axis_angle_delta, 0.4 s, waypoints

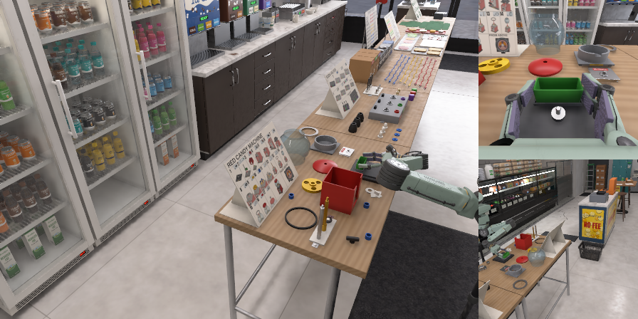R 718 -250 60, 96 -1 -28, -1 -100 0, 79. Base. Camera 503 1302 998, 43 -73 -53, -87 -49 -3

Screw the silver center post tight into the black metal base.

position: 0.0 0.0 0.0; rotation: 0.65 0.74 -0.16 0.2; gripper: 9.2
base: 0.0 0.0 0.0
